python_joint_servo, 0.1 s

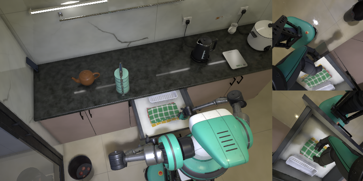R joints 76 33 -117 106 46 -60 -88, 420 -102 864, 81 0 -59, -59 0 -81, 22, tips 15 28 124, 24 65 125, 7 66 125, -10 40 66, -21 39 60. L joints 31 76 -92 134 8 -59 -94, 267 246 863, 85 0 -52, 52 0 85, 22, tips 15 -28 124, 24 -66 125, 6 -65 125, -10 -41 66, -21 -39 59. Torso joints 390. Base. Camera -264 460 2518, 50 -12 -85, -25 -97 -1
right.servo_j([1.322, 0.584, -2.045, 1.849, 0.806, -1.049, -1.539])
right.gripper.move(0.022)
right.move_thumb(0.015, 0.028, 0.124)
right.move_index(0.024, 0.065, 0.125)
right.move_middle(0.007, 0.066, 0.125)
right.move_ring(-0.010, 0.040, 0.066)
right.move_little(-0.021, 0.039, 0.060)
left.servo_j([0.548, 1.319, -1.608, 2.346, 0.144, -1.031, -1.636])
left.gripper.move(0.022)
left.move_thumb(0.015, -0.028, 0.124)
left.move_index(0.024, -0.066, 0.125)
left.move_middle(0.006, -0.065, 0.125)
left.move_ring(-0.010, -0.041, 0.066)
left.move_little(-0.021, -0.039, 0.059)
torso.move(0.390)
base.move(0.000, 0.000, 0.000)

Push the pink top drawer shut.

right.servo_j([1.333, 0.593, -2.041, 1.872, 0.798, -1.062, -1.531])
right.move_middle(0.006, 0.066, 0.125)
right.move_little(-0.021, 0.039, 0.059)
left.servo_j([0.471, 1.311, -1.648, 2.321, -0.019, -1.010, -1.542])
left.move_thumb(0.015, -0.027, 0.124)
